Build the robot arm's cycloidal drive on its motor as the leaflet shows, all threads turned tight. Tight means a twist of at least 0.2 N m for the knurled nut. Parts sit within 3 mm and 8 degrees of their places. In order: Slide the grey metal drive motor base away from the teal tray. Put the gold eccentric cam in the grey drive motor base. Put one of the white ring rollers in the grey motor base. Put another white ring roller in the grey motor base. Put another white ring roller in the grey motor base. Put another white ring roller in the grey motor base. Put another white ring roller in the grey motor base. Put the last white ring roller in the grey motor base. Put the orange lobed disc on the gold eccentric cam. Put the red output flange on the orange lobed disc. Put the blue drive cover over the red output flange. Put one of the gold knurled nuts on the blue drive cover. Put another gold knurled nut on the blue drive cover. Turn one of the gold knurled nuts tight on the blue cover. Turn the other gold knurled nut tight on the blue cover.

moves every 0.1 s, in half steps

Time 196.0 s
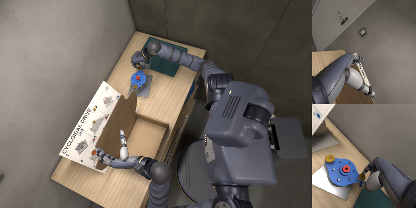C565 R445770430495600502402495520010t515530624i515564625m507545563r490543556l478542551e543752409 L435688296449505586582473550096t515512623i521394624m504394625r487393622l472396602e477747227

R502508499
R500508500
R500508500
R500508500
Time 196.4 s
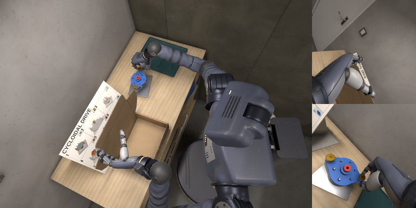C565 R445771430495600503402495520010t515530624i515564625m507545563r490543556l478542551e543752409 L435688296449505586582473550096t515512623i521394624m504394625r487393622l472396602e477747227

R500510500
R500510500
R500508500
hold
